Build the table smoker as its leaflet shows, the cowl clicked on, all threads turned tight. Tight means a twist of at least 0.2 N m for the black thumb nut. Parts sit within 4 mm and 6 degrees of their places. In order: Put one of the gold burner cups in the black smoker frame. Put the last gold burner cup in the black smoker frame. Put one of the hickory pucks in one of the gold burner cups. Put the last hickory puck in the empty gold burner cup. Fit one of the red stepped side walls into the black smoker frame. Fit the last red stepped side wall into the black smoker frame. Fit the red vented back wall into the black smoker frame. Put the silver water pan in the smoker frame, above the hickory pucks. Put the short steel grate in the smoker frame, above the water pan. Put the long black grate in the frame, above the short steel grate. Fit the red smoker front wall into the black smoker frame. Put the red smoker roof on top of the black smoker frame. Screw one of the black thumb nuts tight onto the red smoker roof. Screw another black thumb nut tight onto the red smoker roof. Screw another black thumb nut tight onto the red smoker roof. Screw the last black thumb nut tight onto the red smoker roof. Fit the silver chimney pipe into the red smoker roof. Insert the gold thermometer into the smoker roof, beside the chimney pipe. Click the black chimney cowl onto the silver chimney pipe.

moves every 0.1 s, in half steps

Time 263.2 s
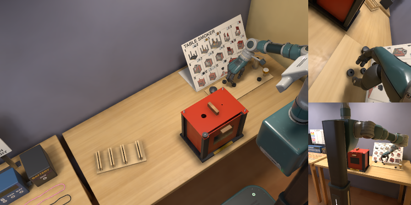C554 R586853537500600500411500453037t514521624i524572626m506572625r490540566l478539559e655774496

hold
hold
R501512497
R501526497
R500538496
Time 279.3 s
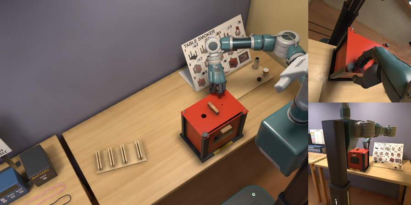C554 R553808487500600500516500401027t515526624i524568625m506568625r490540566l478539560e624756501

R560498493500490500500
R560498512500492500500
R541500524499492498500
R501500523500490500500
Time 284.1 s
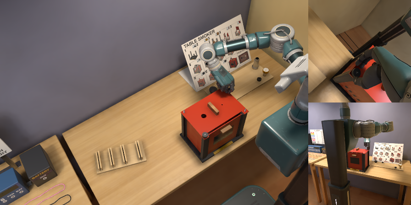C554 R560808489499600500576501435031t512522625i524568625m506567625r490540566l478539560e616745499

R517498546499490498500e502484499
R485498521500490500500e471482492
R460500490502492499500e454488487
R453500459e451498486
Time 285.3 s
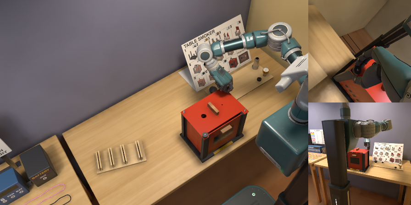C554 R557808489500600500580500440026t515526624i524567625m506568625r490540566l478539560e612741498

Ri500501500
Rt500505500i500495500m500496500
hold
Rt500505500i500495500m500496500
Rt500499500i499500500m500496501
Rt500501499i499498499m500500501
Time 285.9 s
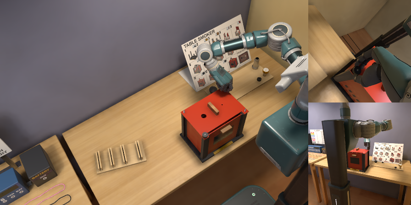C554 R558808489500600500580500440021t515528625i524565626m506564626r490540566l478539560e612741498

Rt501517495i498490497m500494497r500501499l501500498
Rt503529489i498484495m499488494r500500497
Rt503529489i498484495m499487494l501500497
R498498497500508500500i498484494r500500497
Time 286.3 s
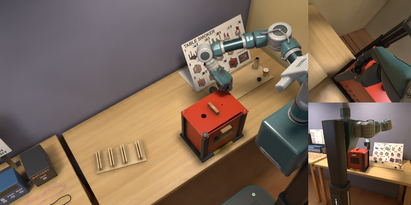C554 R557808489500600500580500439016t516532624i524563626m505562625r490540563l479539557e612741498

R500498496500522500500r500500497l501500498
R501498497500534500500r500500497l500500498
R501498497500538500500t503526490i497485495m500490495r500500497l500500498
R498498497500538500500t504524490i497486495r500500497l500500498e519500504
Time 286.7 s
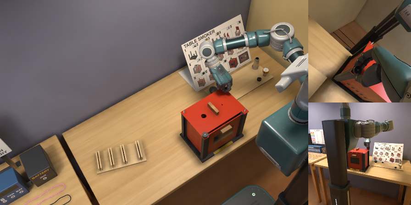C554 R558808489500600500563500422015t512532624i525562625m505562625r490540560l479540555e615742499

R498498497500538500500t506525490l500501498
R498498497500538500500t508527489i496485495m500488495r500501498l500501498
R498498497500538500500t509529488i496484494m500487494l500501498
R498498497498538501500t509530487i495483493m500486493r500501498l500501498
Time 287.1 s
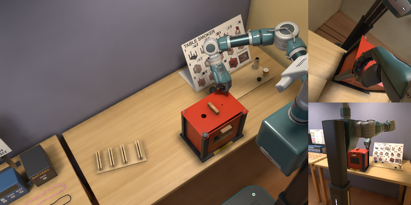C554 R558808489501600500540500408015t511533623i526562625m506563625r491541558l478541552e620743500

R498498497499538503500t509529488i496483494m500486494r499501499e529500505
R498498497501534502500t510528488m500487494l500501499
R497498495500524500500i496484494r499502499
R498498497500516500500t511527489
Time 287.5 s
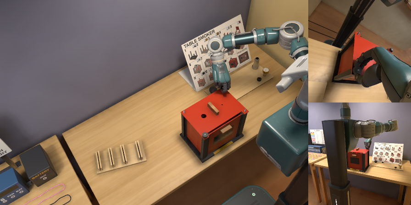C554 R558808489500600500521499402015t511532623i525562625m507563625r490542556l478542551e625743501

R498498497501514502500t511526490i495486495m499488495
R498498497501514502500t512525491
R498498497500514500500m499489495
R499498498500514500500t512524491
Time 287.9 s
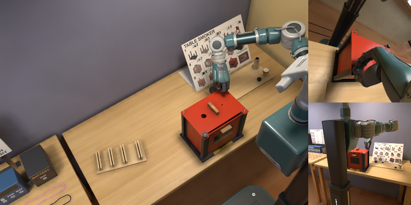C554 R557808489500600500511500401015t512532624i524563626m506562624r490543556l478542551e627743501

R499498498500514500500m500491496
R499500498501512502500t512523491
R499500498501512502500t513523491
R501498497500514500500e510496501
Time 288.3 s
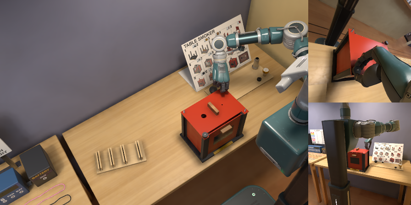C554 R557808489500600500503500400015t512532624i524563626m507562624r490543556l478542551e630743501

R501498497500514500500m499491496
R501498497500520500500
R502498499500530500500
R502498499500532500500
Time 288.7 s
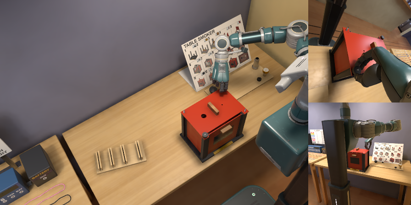C554 R557808489500600500487500401015t512532624i524563626m506562624r490543556l478542551e633743501

R501498497500524500500t514524491
R501498497500516500500
R501498497500514500500e512494500
R501498497502514499500t516524490
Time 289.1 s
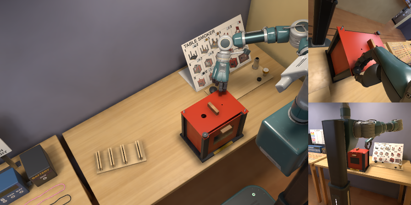C554 R557808489500600499475499403015t511532624i524563626m506562624r490543556l478542551e637743501

R501498497503514501500
R502498499500514500500
R502498499500514500500
R502500499500516500500
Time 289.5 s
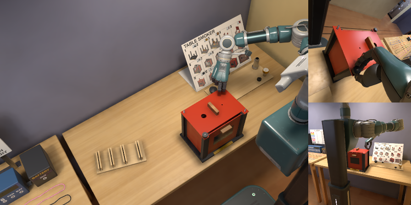C554 R557808489500600500467500406015t512533623i524563626m506562624r490543556l478542551e639742501

R503498498500516500500i497483494m499490496
R503498498500514500500
R502498496502514499500
R504498495502514499500t516523491i497484494m500494497
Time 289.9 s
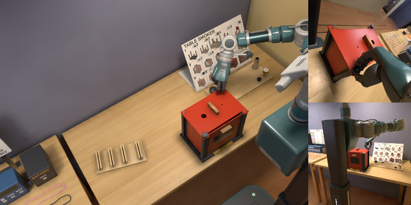C554 R557808489500600500458500409013t512533623i525563626m505559624r490543556l478542551e641742501

R504500495500514500500
R504500495500514500500t515522492i496484494m500495498
R504498495502514499500
R504498495502514499500e511492498
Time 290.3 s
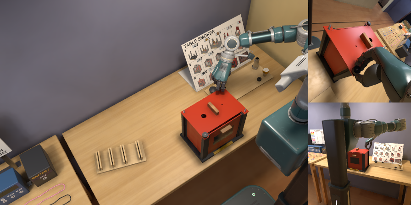C554 R557808489500600500450500413013t510533623i525563626m505560624r490543556l478542551e644742501

R502500496500514500500t516520492m500496498
R502498496500520500500
R502498496500530500500
R502498496500538500500
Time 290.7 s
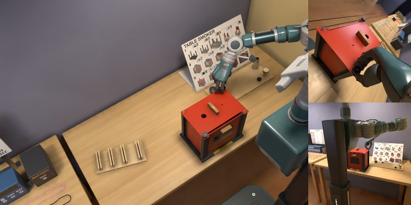C554 R558808489500600500437500423013t510534623i525563626m505560624r490543556l478542551e647741500

R502500496500540500500e529484493
R502498496500540500500t517521492i496483494m500495498
R502498496502540499500
R502498496502534499500
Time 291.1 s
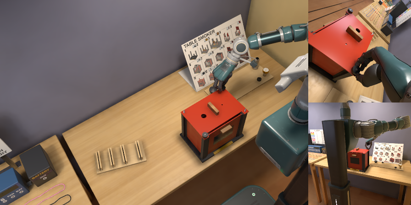C554 R557808490500600500418500443011t510535623i524564626m505558623r490543556l478542551e652737499

R507500493500524500500i497481493
R506498491500518500500t517519493m501499500
R506498491499514498500t516518493i497483493m501500500
R505498490501514497500t516517493i497484494
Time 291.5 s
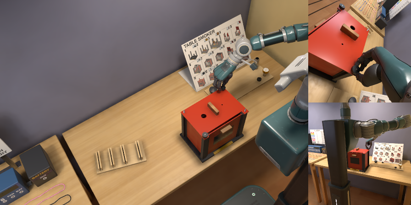C554 R557808490499600500412499453010t509536623i524564626m506557623r490543556l478542551e655736498

R505498490501512497500t516516494
R505498490502518499500t508515495i498487496m500498499
R508500490501528497500m500497499e506474494
R508500490499536498500e505470492
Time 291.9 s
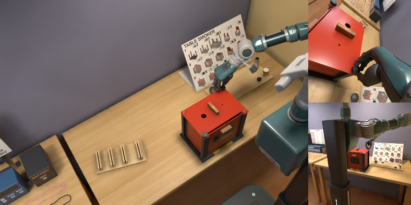C554 R558808490500600500405500468008t506538622i524564626m506558623r490543556l478542551e656732497

R506500491499538498500e507478493
R505500492502540499500t511515495i498485496m500494498e508488495
R505500492502540499500e505494497
R505500492499538498500t513512497i497486496m500495498e506500498
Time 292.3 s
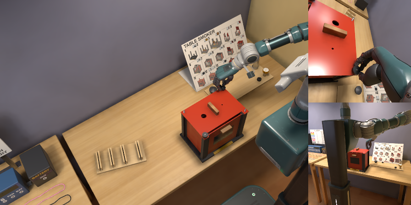C554 R558808490499600500400499495004t503541620i526562626m506558624r490543556l478542551e658729496

R506500491499538498500t513509498i496488496m500496498e507512500
R505500492502532499500t513506500i496490497m500497499e508516502
R506500494502518499500t514503500i497491497m500498499
R505500492t514501501i498491497
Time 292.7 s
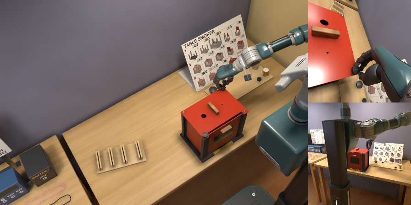C554 R558808490499600500401499512005t504541621i525564626m506559624r490543556l478542551e659731496

Rt512499501i498492498m500499500
Rm500500501
R500500496500500500500t510502501m500499500
hold
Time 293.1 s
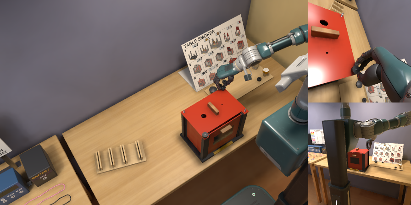C554 R558808490499600500401499513009t507538622i525564627m506559624r490543556l478542551e659731496

Rt508504500
Rt507504499
R498500497500500500500
hold
R500500496t506505499i499493498
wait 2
R500500496t504505499i499494498
hold
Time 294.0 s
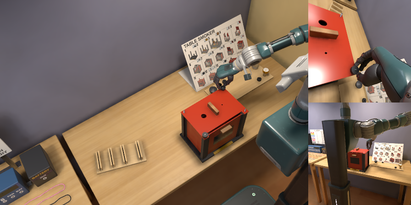C554 R558808491499600500401499513008t507537622i525563626m506558624r490543556l478542551e659731496

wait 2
Rt503503500i499497500
Rt501500500i500499500
Rt500499500i500501500m500501500
Rt500498500i500501499m500502500
Rt501498500i500502499m500503500
Rt501497500i500503500m500503500
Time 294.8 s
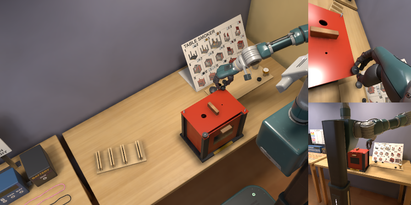C554 R558808490499600500401499512013t506535622i525565626m506561624r490543556l478542551e659731496

Rt504491501i500507500m500508501r500499502l500499502
Rt507487502i499506500m500508501r500499504l501498503
Rt506491502i499503500m500507501r501497505l501498506
R499498498t504496501i499500499r500499506l500499503
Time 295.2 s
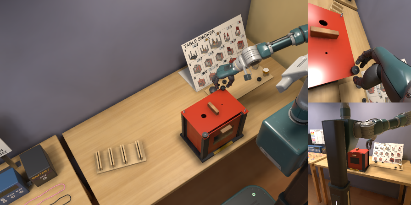C554 R558808490499600500401499512032t513524624i524571626m506569625r490540561l479540555e659731496

Rr500500504l500500502
Rt501500500m500501500r500501503l500500502
R500500493500494500500t501500500r500500502
R501502487501480497500r500500502
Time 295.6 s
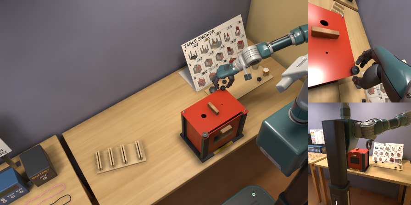C554 R558808490499600500400499509032t514524624i524570625m506570625r490541565l478540558e659731496

R503504486502468496500l500500502
R501502490501462497500r500500501
R500500496500462500500l501500501
R498500497500462500500l501499501
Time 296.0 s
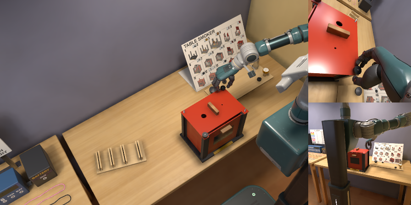C554 R558808489501600500402501483032t515524624i524570625m506570625r490541566l479540559e658733497

R499500498500462500500
R498498497500462500500e494522506
R498498497500464500500
R498498497500462500500
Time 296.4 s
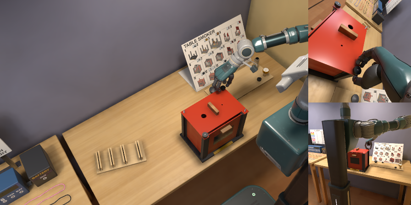C554 R558808489501600500410501457032t515524624i524570625m506570625r490540566l479539560e656737498

R498500497500462500500
R498500497501462502500
R500500496500462500500e480512506
R500500496500464500500
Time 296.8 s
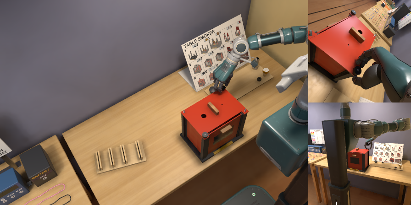C554 R558808489500600500425500434032t515524624i524570625m506570625r490540566l479539560e653741499

R498500497500464500500
R499500498500462500500
R499498498500462500500
R498498497502464499500
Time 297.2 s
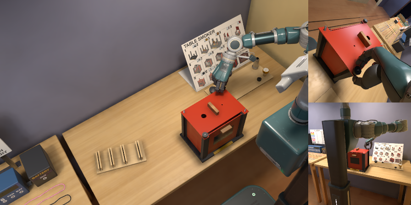C554 R558808489500600500445500416032t515524624i524570625m506570625r490540566l479539560e647744501

R498500497502470499500e472504504
R500500496500482500500
hold
hold
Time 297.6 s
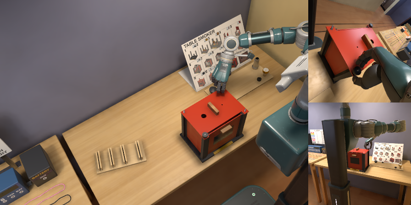C554 R558808489500600500455500411032t515524624i524570625m506570625r490540566l479539560e644745501

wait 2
Rt500501500m500499500
Rt500507500i500494500m500493500
Rt500511500i500489500m500489500
Rt501503500i500496500m500498500
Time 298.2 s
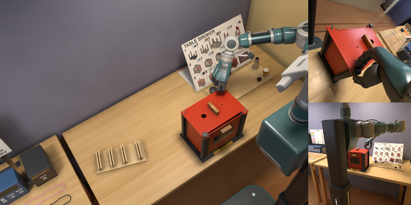C554 R558808489500600500455500411022t514528625i524565625m506564625r490540566l479539560e644744501

Rt502512497i499497499m500497498r500500499l500501498
Rt503527489i498492496m499490494r500500497l501500497
Rt505539481i497484493m499483491
R498498497500512500500t505536482m499484492r500500497l501500497
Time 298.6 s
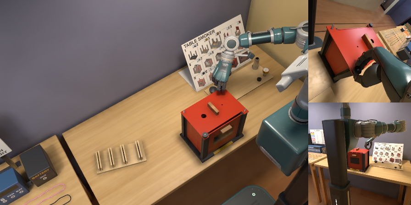C554 R558808489500600500455500411017t514532624i523564624m506563624r490540564l479539557e644744501

R497498495502528499500t505537482i498481493m500482492r500500497
R498496497502536499500l500500497e526488496
R498496497500538500500i497482494r500500497l500500498
R498498497500538500500t507537482i496484494l500500498
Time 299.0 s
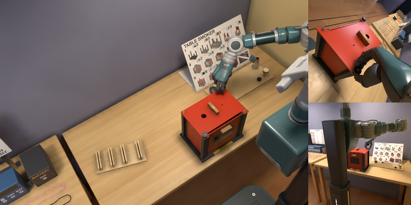C554 R558808489501600500436501423016t513532624i525562624m508564624r490540560l479539554e648743500

R499498498500538500500t508536483i496485495r500501497l500501498
R497498499501538502500t509534484i497487495
R497498499501538502500t510533485m497482492r500501498l500501498e525486494
R497498499500540500500t511531486i496488495m497483492
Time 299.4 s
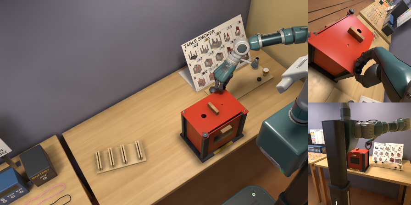C554 R558808489500600500418500442015t509533623i525561624m508564625r490541558l479540552e654741499

R497498499500538500500t513530487i496489496r499501499l500501499
R496498500501530502500t515529488m499484493r499501499
R497498502503522501500t516529488i497490496l500501499
R495498503503518501500r500501499e507484496
